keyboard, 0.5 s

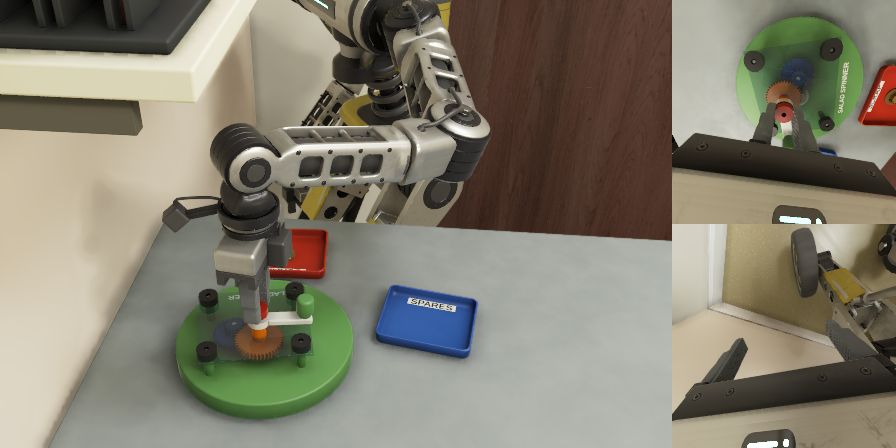R -88 1073 1535, 0 100 0, 45 0 -89, 110. L -96 585 652, 0 100 0, 23 0 97, 24. Base. Camera 1532, 0 58 82, 100 0 0

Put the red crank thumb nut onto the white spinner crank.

L> s1 e62 x24
